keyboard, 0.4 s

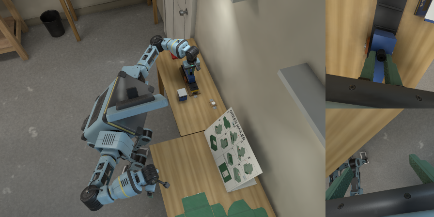R -113 1445 382, 0 100 0, -20 0 -98, 110. L 139 1523 1216, 0 100 0, -96 1 -27, 18. Base. Camera 1645, -4 86 51, 100 4 0

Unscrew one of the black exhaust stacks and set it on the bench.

L> a5 s8 x1
